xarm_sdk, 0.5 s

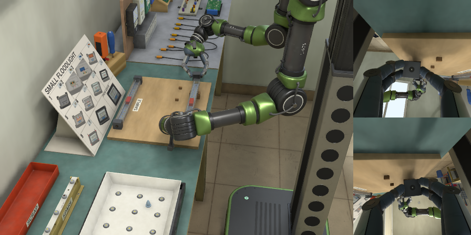R 428 -195 67, -19 75 -64, -98 -21 5, 26, tips 0 -22 144, 12 21 146, -12 22 146. L 425 188 66, -17 -74 -65, 98 -19 -5, 27, tips 0 22 144, 12 -22 146, -12 -23 146. Base. Camera 226 1437 1062, 14 -79 -60, -99 -17 0
right.set_servo_cartesian([427.9, -195.3, 66.5, 175.4, 50.2, -81.6])
right.set_gripper_position(177)
right.move_thumb(0.0, -21.6, 143.5)
right.move_index(11.5, 21.4, 145.8)
right.move_middle(-11.5, 22.3, 146.2)
left.set_servo_cartesian([424.8, 187.5, 66.5, -175.8, 49.6, 82.4])
left.set_gripper_position(181)
left.move_thumb(0.0, 21.5, 144.1)
left.move_index(11.5, -22.5, 146.1)
left.move_middle(-11.5, -22.5, 146.3)
base.move(0.0, 0.0, 0.0)

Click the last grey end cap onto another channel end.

right.set_servo_cartesian([424.2, -184.9, 57.1, 174.2, 46.1, -77.9])
right.set_gripper_position(76)
right.move_thumb(0.0, 5.4, 131.8)
right.move_index(11.5, -3.1, 135.8)
right.move_middle(-11.5, -4.3, 135.2)
left.set_servo_cartesian([422.2, 177.6, 57.5, -174.6, 45.1, 78.8])
left.set_gripper_position(80)
left.move_thumb(0.0, -6.6, 131.1)
left.move_index(11.5, 3.4, 135.2)
left.move_middle(-11.5, 3.4, 135.4)
base.move(-0.1, 0.0, 0.0)
